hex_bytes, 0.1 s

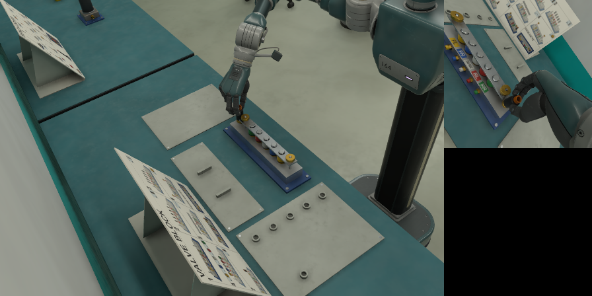R -34 832 988, -3 100 2, -53 0 -85, 18, tips 16 30 124, 23 64 125, 6 62 125, -10 43 56, -22 42 51. Base. Camera 1733, -8 71 70, 99 11 0

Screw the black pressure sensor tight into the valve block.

8037FC809800800800F95800800800800800800800800800800800800800800800800800800
